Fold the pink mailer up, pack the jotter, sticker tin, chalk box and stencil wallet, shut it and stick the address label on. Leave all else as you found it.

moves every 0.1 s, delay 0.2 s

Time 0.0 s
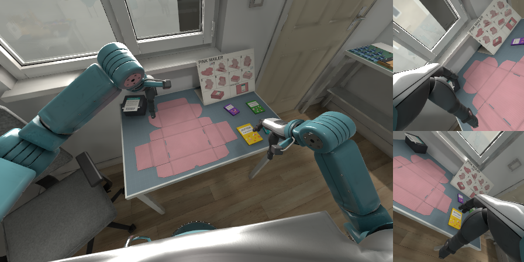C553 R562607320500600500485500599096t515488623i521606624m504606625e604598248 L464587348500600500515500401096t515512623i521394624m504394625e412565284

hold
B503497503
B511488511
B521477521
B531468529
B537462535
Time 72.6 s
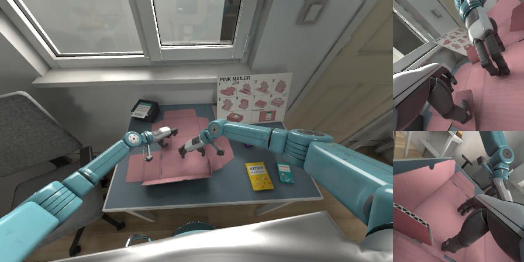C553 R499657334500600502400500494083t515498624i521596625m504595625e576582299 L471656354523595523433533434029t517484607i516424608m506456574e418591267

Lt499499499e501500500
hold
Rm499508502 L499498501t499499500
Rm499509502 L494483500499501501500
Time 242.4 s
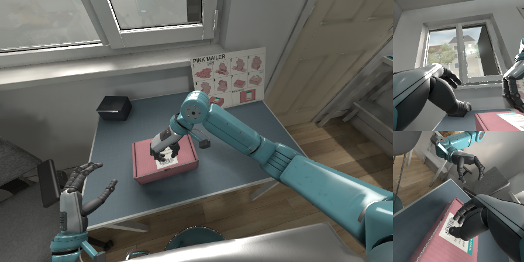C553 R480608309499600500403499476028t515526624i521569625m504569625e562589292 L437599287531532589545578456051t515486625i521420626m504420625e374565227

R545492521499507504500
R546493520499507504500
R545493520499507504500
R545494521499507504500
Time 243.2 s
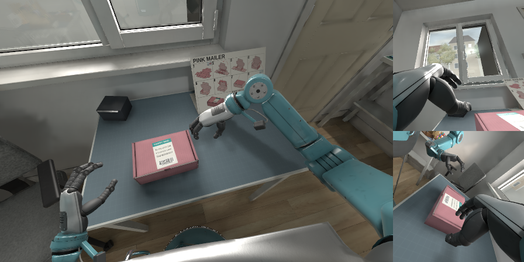C553 R516601325486599499401486495052t515513624i521580625m504580625e593585286 L437599287531532589545578456051t515486625i521420626m504420625e374565227

R500500500
hold
R500500500
hold
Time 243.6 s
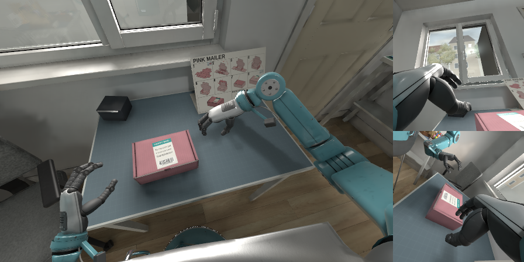C553 R518600326486599500401486497052t515513624i521580625m504580625e595585285 L437599287531532589545578456051t515486625i521420626m504420625e374565227

hold
hold
hold
hold
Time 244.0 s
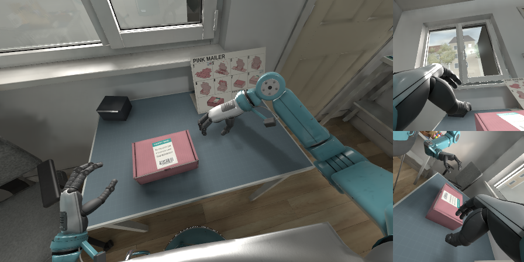C553 R518600326486599500401486497052t515513624i521580625m504580625e595585285 L437599287531532589545578456051t515486625i521420626m504420625e374565227

hold
hold
hold
hold
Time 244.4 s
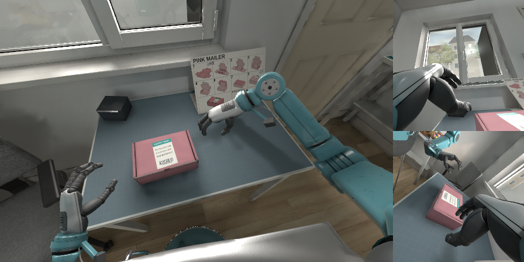C553 R518600326486599500401486497052t515513624i521580625m504580625e595585285 L437599287531532589545578456051t515486625i521420626m504420625e374565227

done
